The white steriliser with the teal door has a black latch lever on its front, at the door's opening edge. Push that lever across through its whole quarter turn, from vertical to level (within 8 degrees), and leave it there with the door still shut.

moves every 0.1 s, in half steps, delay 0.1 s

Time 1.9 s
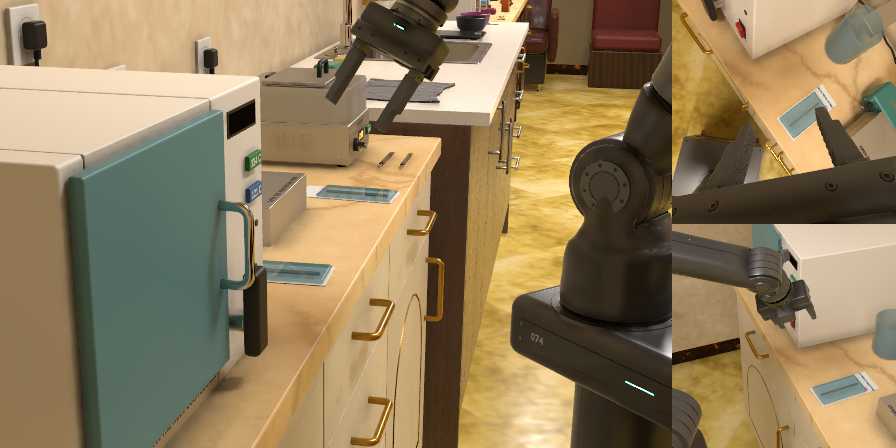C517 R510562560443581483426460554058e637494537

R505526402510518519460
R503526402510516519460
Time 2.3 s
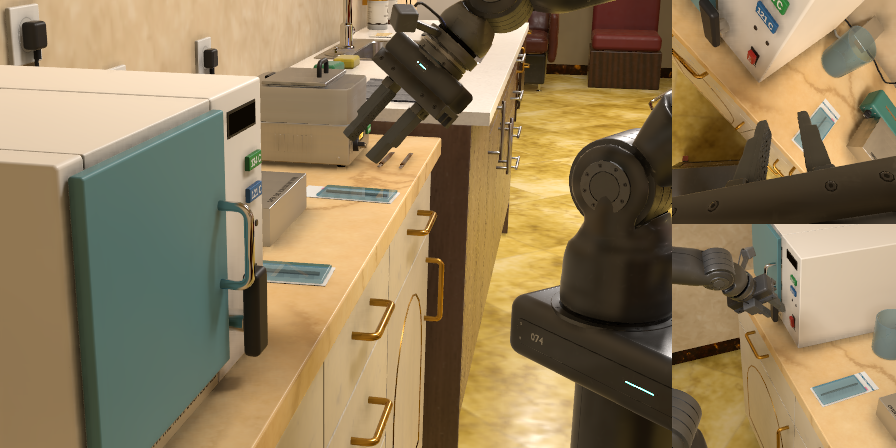C517 R510568539430572497441445560022e649510521

R500544405505512525500
R496548409502510529500e537602432
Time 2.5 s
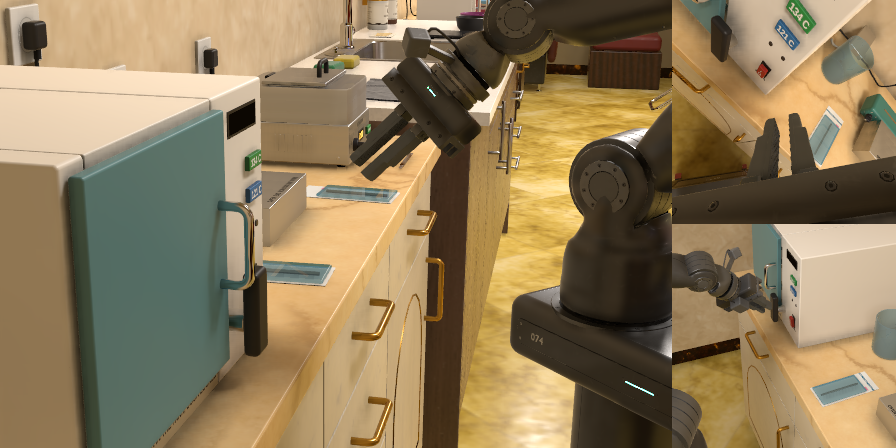C517 R510573528424565503450439562004e654521513

R492552410500508530500
R487554412500506530500
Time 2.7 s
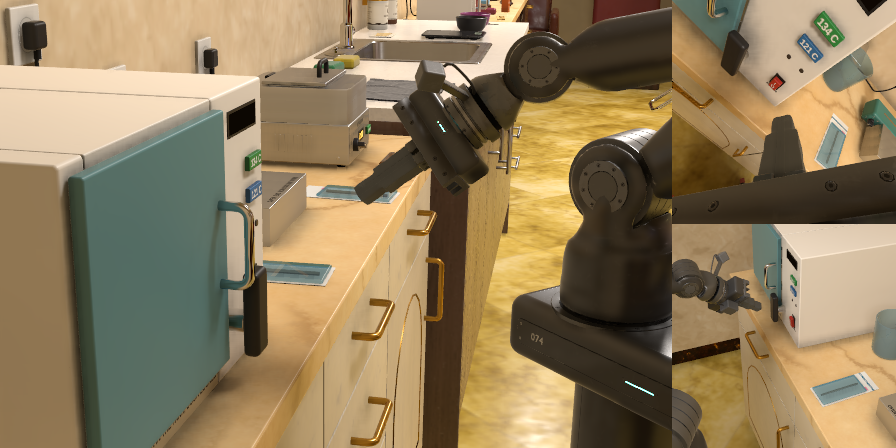C517 R509578519417556507460433563000e657533505

R487554418500504530500
R487550428498502528500e511586465
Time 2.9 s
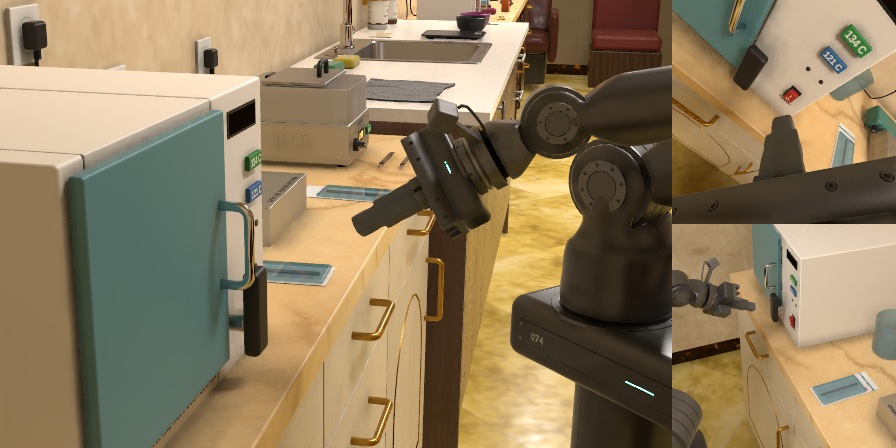C517 R508585509412546509470429563000e659547499

R489540446499500522500e505562478
R496520471e502534488
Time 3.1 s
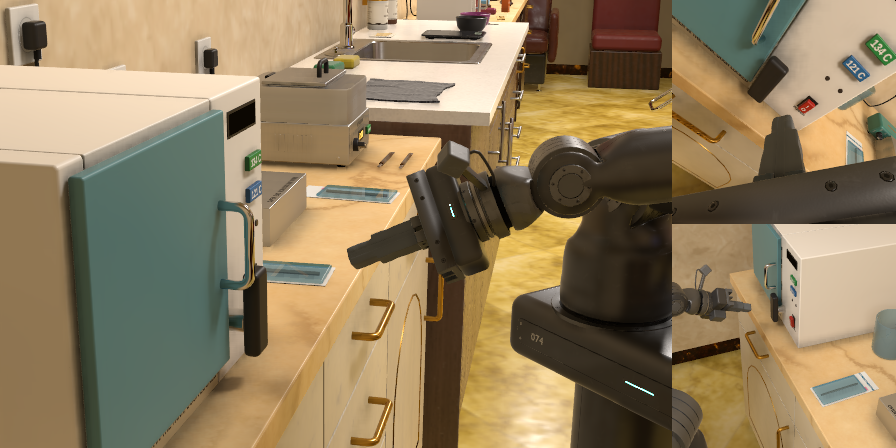C517 R506590502407537510478426564000e660555496

Re502508498
hold
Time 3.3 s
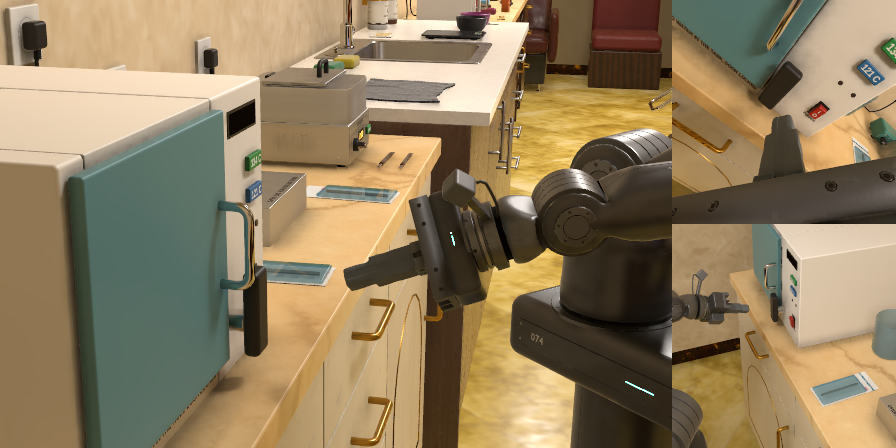C517 R506591500406534510480426564000e660557496

R500500500
R494500503
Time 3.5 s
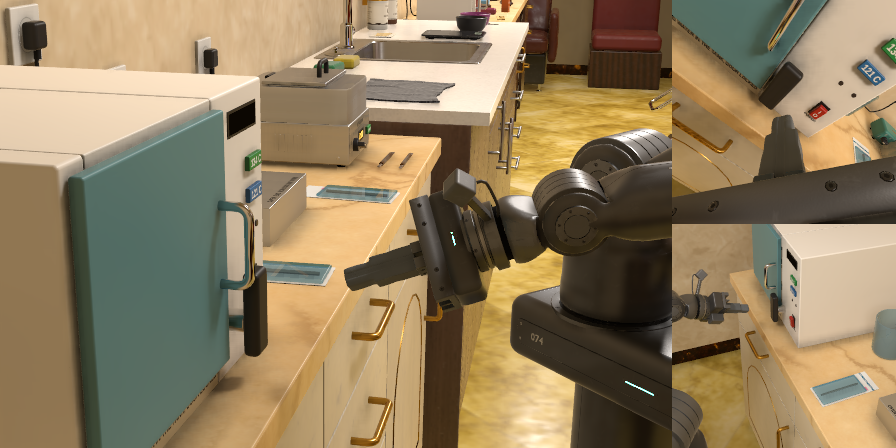C517 R506591500407534509479426564000e660556496

R474500513e455408504
R455500522
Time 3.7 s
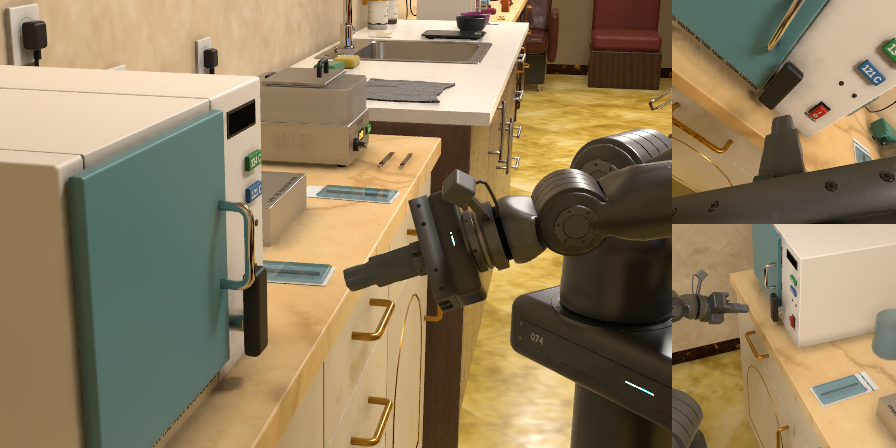C517 R505591501406534509479426563000e656548496

R440500530e378328522
R431500535e363348527
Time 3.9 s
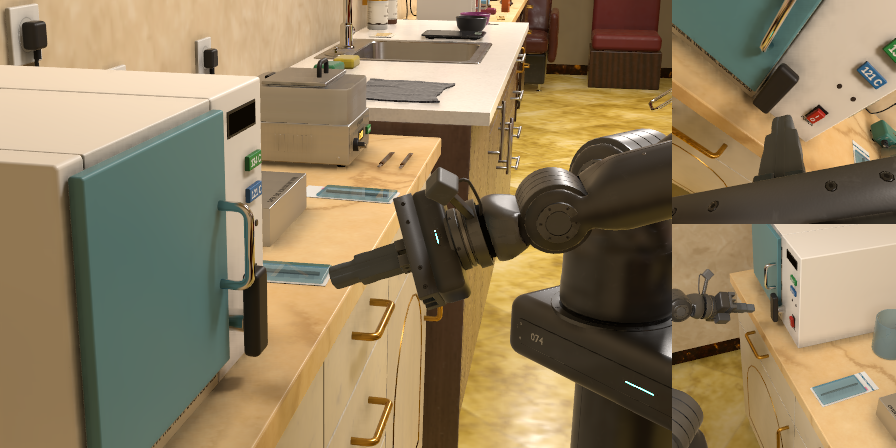C517 R499592503407534510479426564000e643530498

R434500530498500502500
R441498522
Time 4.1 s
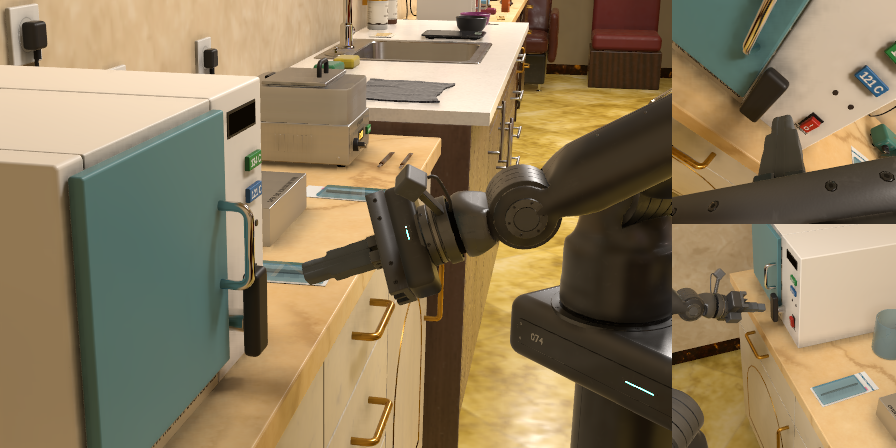C517 R491592507407534510479426564000e629518501

R455498506
R467500492
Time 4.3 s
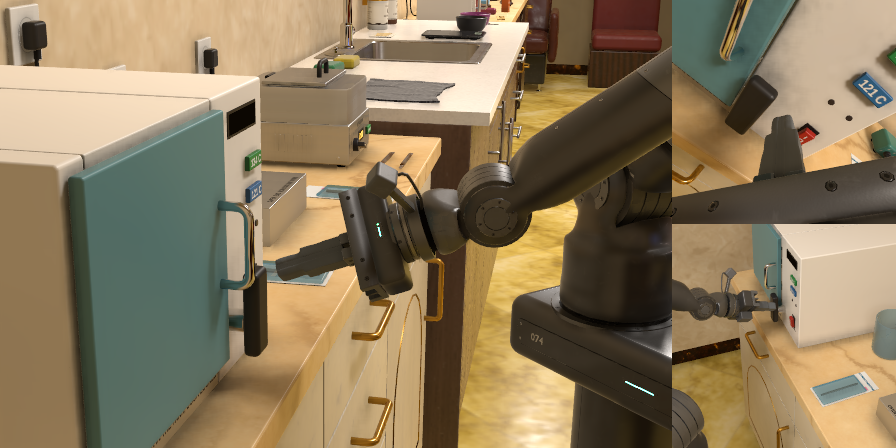C517 R485592509406534510480426564000e622514501

R481500479
R489498474
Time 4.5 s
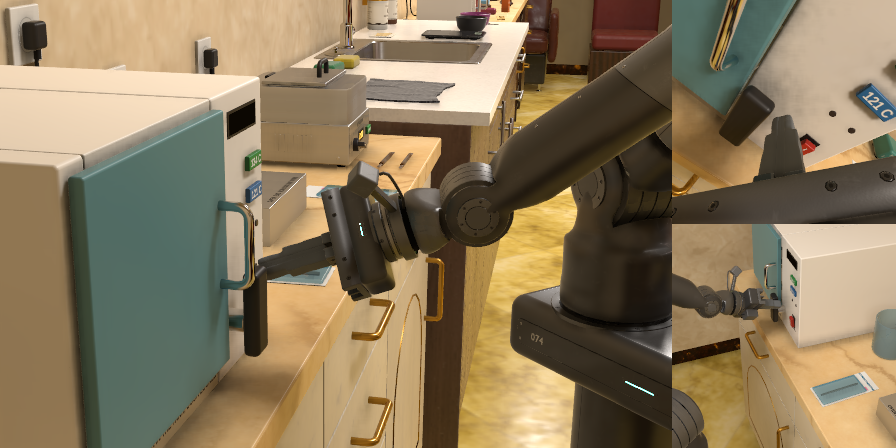C517 R482592508406534509480426564000e620516499

R492500469
R491500461
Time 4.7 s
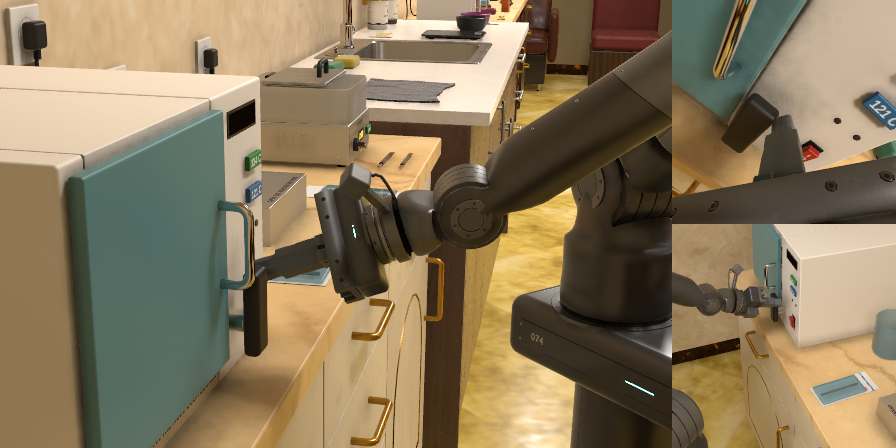C517 R482592506407534510480426564000e622520497

R489506458500496500500
R489514458
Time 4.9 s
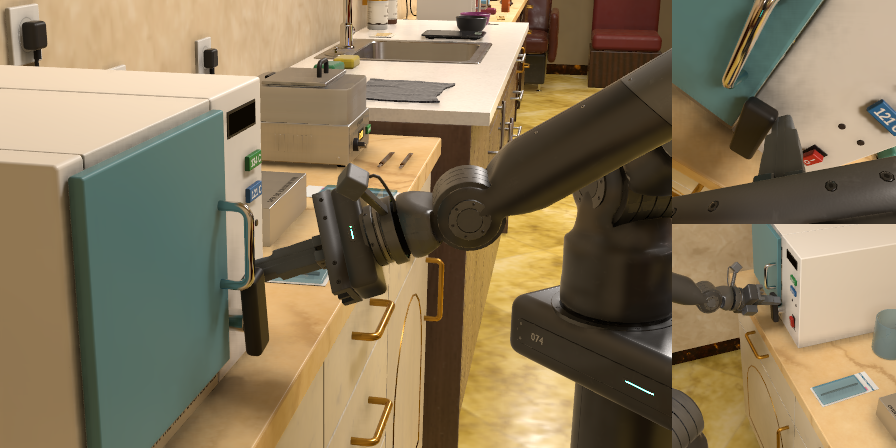C517 R481591503406534511481426564000e624524494

R489522460
R491530464
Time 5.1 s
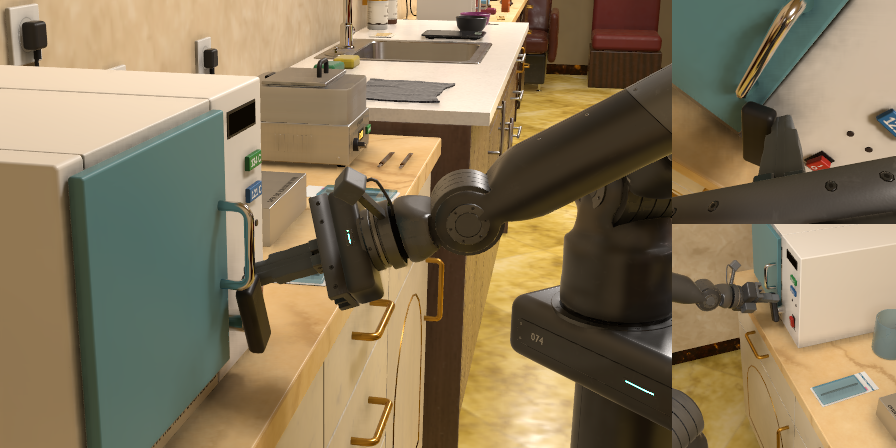C517 R480592499406533510481426564000e625528491

R493536473
R495540477
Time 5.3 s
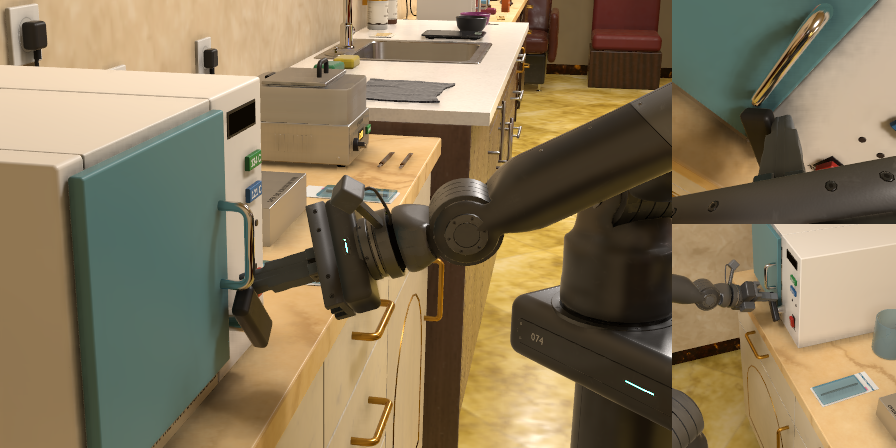C517 R479593497406532510482426564000e625532489

R496544483
R497544490
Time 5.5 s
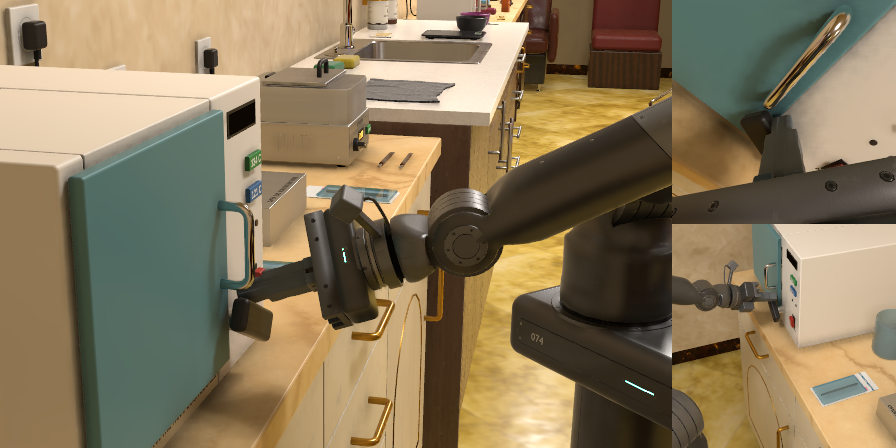C517 R479595494405531510482426564000e624534488

R499540496
hold
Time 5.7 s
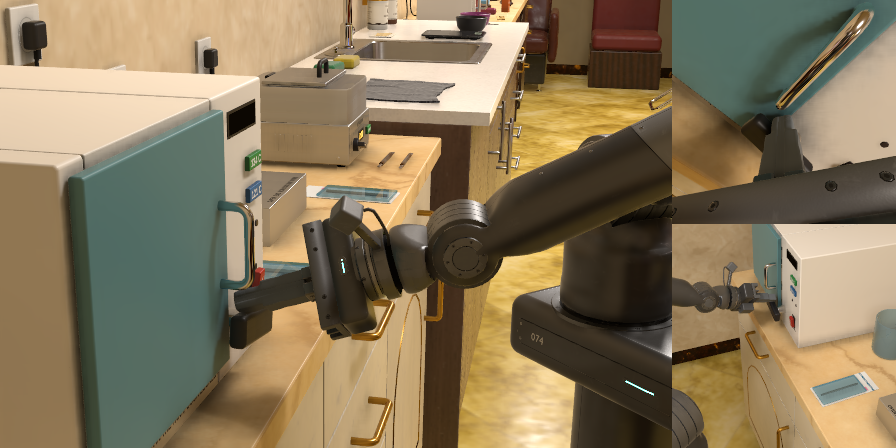C517 R478597493405530509482425564000e623534488

hold
R505510505
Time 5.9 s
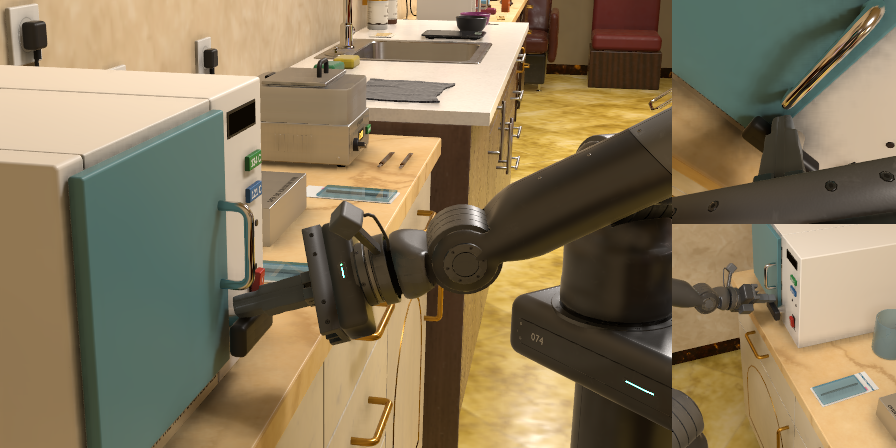C517 R478597493405530509482425564000e623533488

R512494504
R530486500
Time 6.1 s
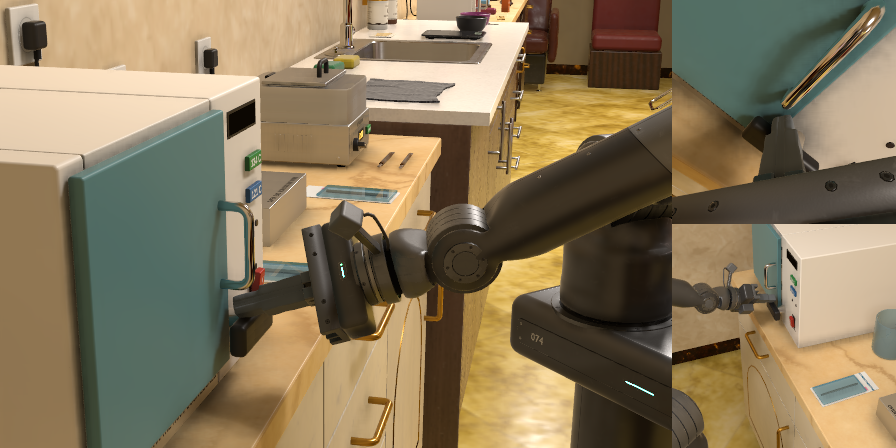C517 R478596493405531509481425564000e625533488

R551484497501498494540
R561480494500492498540
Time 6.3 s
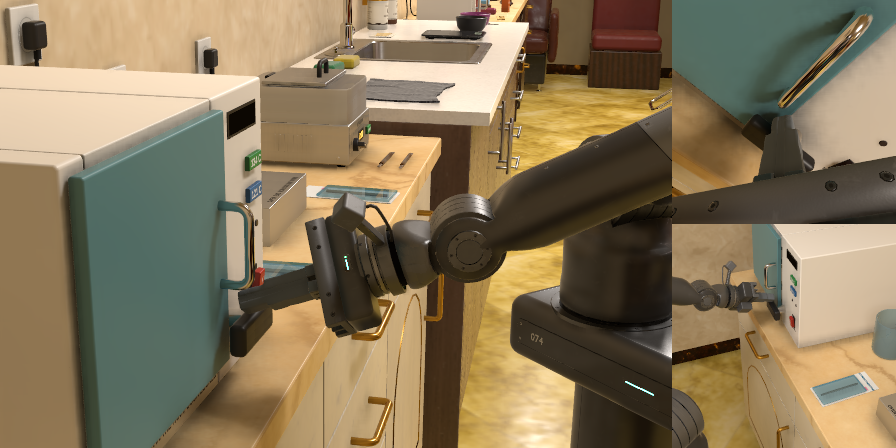C517 R483595493406533509480426564000e632536489

R569480495500490498540
R573482495500488498540
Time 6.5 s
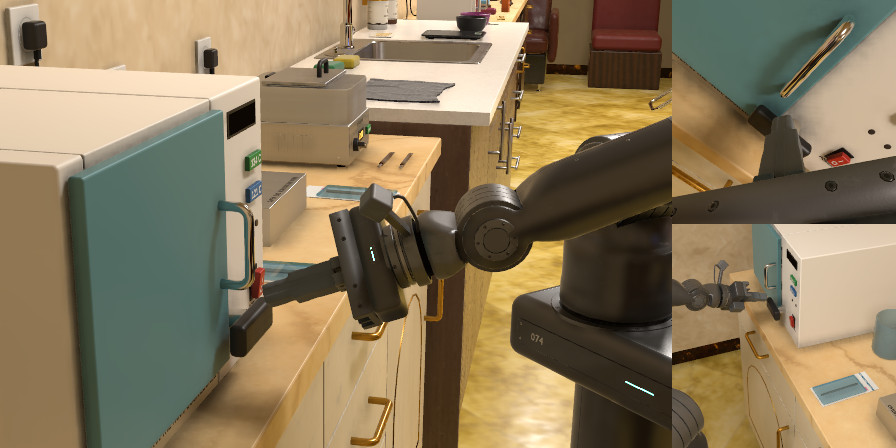C517 R490592492406534505477426563002e639532494

R571480493500488500540
R565482494500490500540
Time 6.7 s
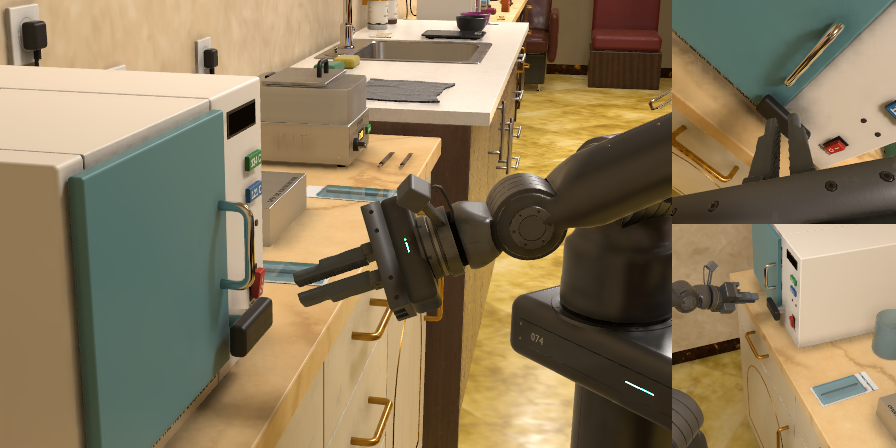C517 R498590492406534501473426562020e646528501

R555486495500492500540
R533492498500496500540
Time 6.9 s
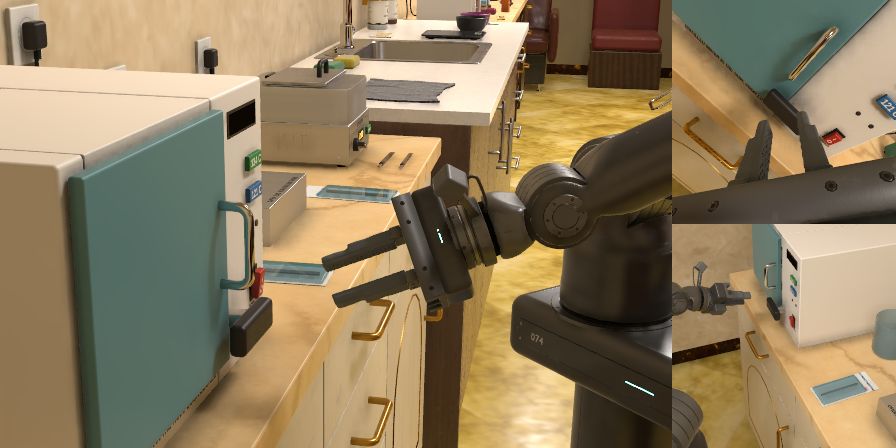C517 R505588491406534497471426561038e652528505

R510496499500498500540
R500498500500500500540
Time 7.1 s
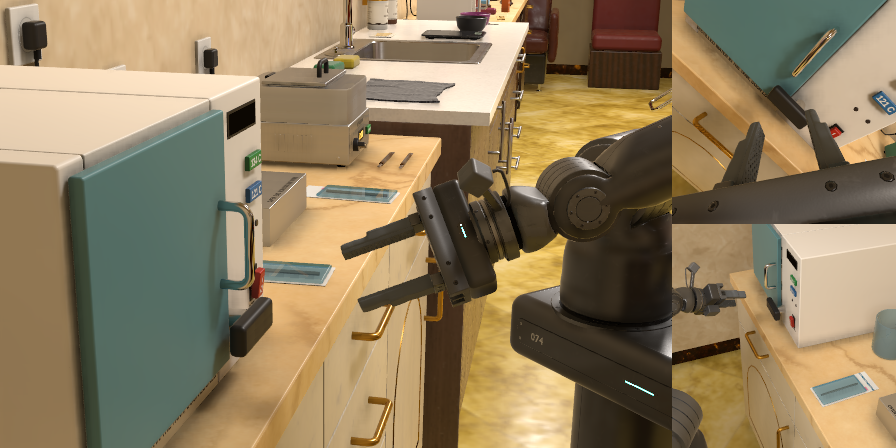C517 R508588490406534496471426560056e654528506

R498500500500500500540
R498500500500500500540e503506496
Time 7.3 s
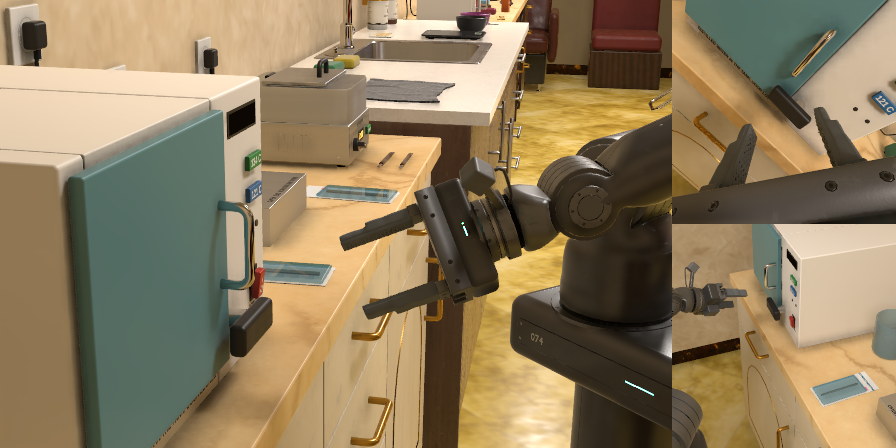C517 R508588490406534496470426560074e654528506

Re503508496
hold
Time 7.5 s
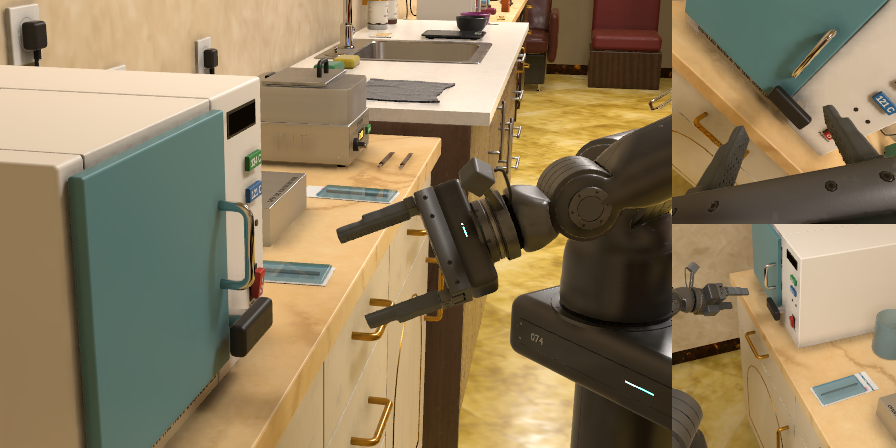C517 R507588490406534496470426560092e654529506

hold
hold
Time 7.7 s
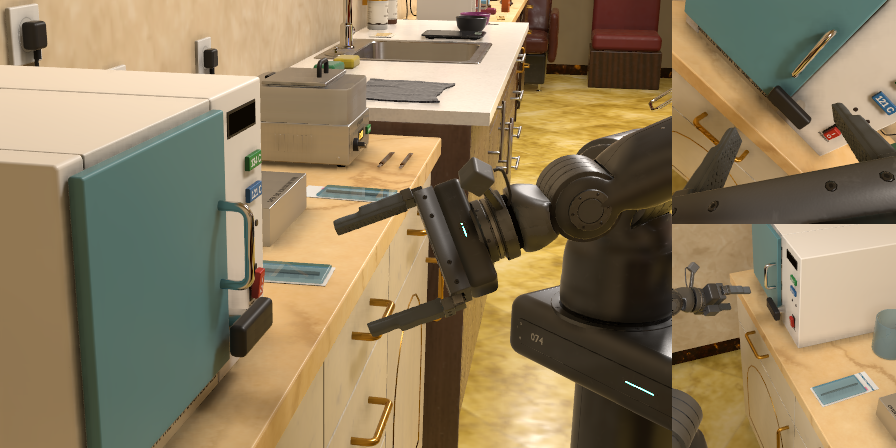C517 R507588491406534496470426560109e654529506

hold
hold
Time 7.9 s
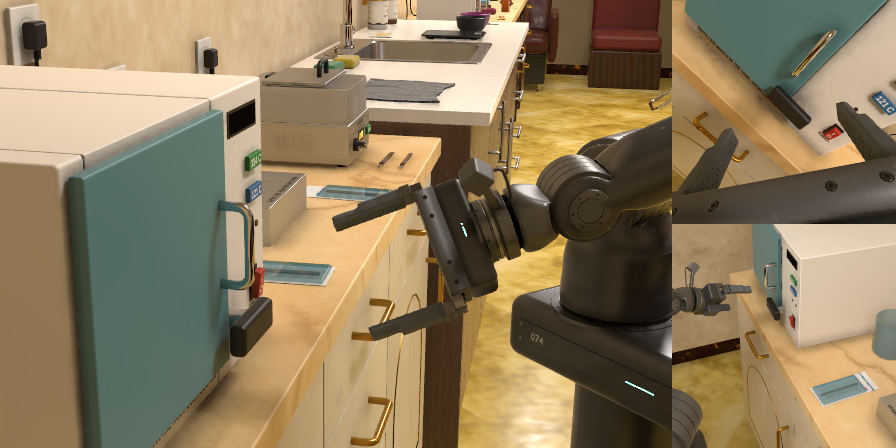C517 R507588491406534496470426560109e654529506

hold
hold
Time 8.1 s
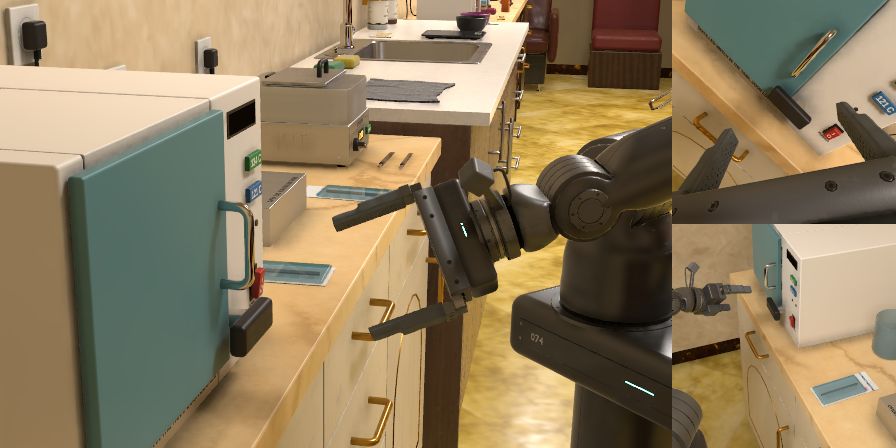C517 R507588491406534496470426560109e654529506

hold
hold
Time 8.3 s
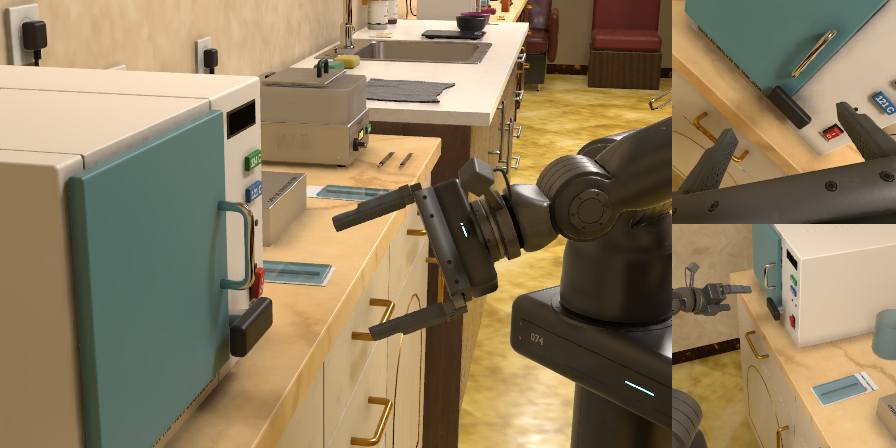C517 R507588491406534496470426560109e654529506

hold
hold
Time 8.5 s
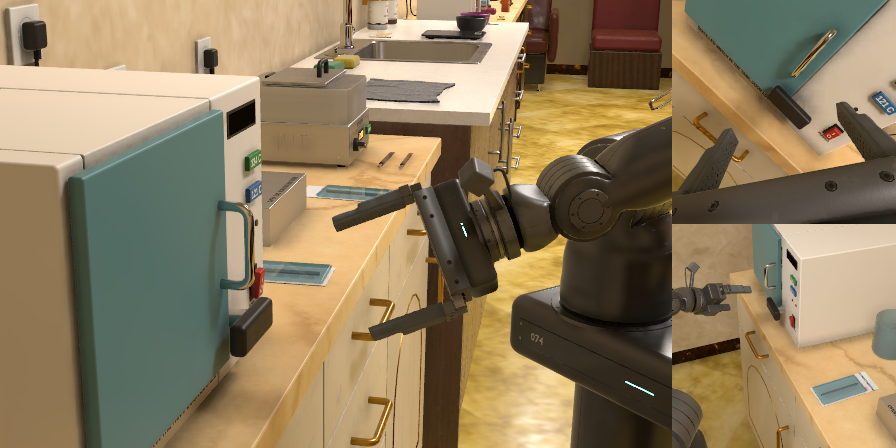C517 R507588491406534496470426560109e654529506

done
